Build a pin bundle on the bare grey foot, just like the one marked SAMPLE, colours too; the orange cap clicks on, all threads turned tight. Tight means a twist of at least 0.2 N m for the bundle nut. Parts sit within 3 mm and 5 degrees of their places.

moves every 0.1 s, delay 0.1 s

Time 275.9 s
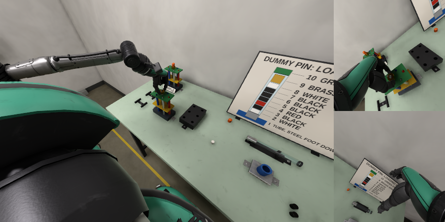C546 R597500316500600500563500577096t515488623i521606624m504606625r487607622l472604602e597494223 L488576357500600500433500426010t515471624i515435625m507456567r490460560l479460554e394522303 E539543

Lm500500497r500499498l500499498
hold
hold
Lm500499498r499499499l500499498
hold
hold
Lr500499499
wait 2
Lt501495499i501505499m500500501r500501501l500500501
Lt500504500i500496500m500500502r500501502
Lt500505500i500495500m500500503r500501503l500501502
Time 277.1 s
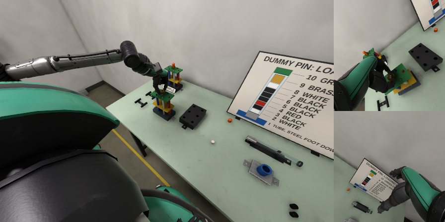C546 R597500316500600500563500577096t515488623i521606624m504606625r487607622l472604602e597494223 L488576357500600500433500426011t515471624i515435625m507455563r490458556l478458551e394522303 E539543

Lr500500503l501501502
Lm500500502l501501502
Lm500500502r500500502
Lt500499500i500501500l500500501
Lt500495499i500505499m500500502r500500502l500500501
Lt501490499i501510499
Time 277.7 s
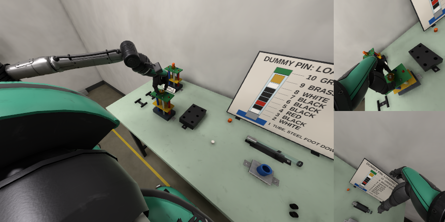C546 R597500316500600500563500577096t515488623i521606624m504606625r487607622l472604602e597494223 L488576357500600500433500426018t515476624i515430625m507455567r490459561l479459554e394522303 E539543

Lt501487498i502513498
Lt498489498i502511498
Lm500500501l500500501
Lt497489498i503511497
Lt497489498i504511497
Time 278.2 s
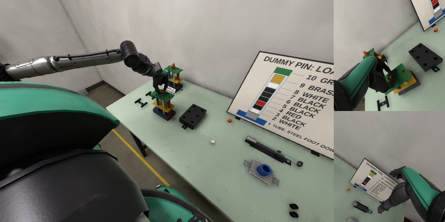C546 R597500316500600500563500577096t515488623i521606624m504606625r487607622l472604602e597494223 L488576357500600500433500426011t514471624i516436625m507455569r490459562l478459555e394522303 E539543

Lt496488498i505512497
Lt496487498i504512497r500501501
Lt497486498i503512497
Lt499486498i502512497
Lt501486498i500512497
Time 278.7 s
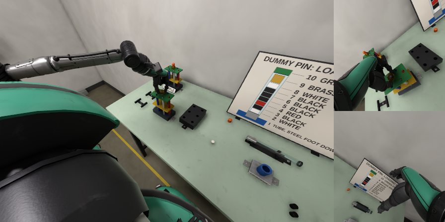C546 R597500316500600500563500577096t515488623i521606624m504606625r487607622l472604602e597494224 L488576357500600500433500426006t504468624i525439625m507455569r490460563l478459556e394522304 E539543

Lt497497500i503501500
Lt496500500i504498500
Lt496502500i504497500
L500500500t500504500i500495500
Lt507507500i494493500
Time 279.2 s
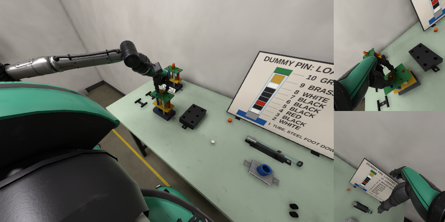C546 R597500316500600500563500577096t515488623i521606624m504606625r487607622l472604602e597494223 L488576357500600500433500426004t499467624i531440625m507455569r490460563l478459556e394522303 E539543

Lt514508500i488492500
Lt515506499i487494500
Lt510501499i491500500
Lt504493499i496507499
Lt502488498i500512498
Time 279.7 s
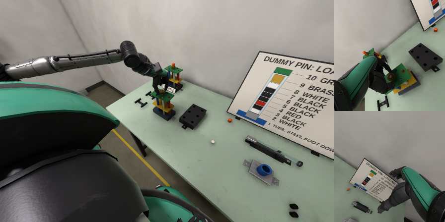C546 R597500316500600500563500577096t515488623i521606624m504606625r487607622l472604602e597494223 L488576357500600500433500426017t514475624i517431625m507455569r490460563l478459556e394522303 E539543

Lt498488498i501512498
hold
Li502511497
Lt497489498i504511497
Lt496488498i505512497
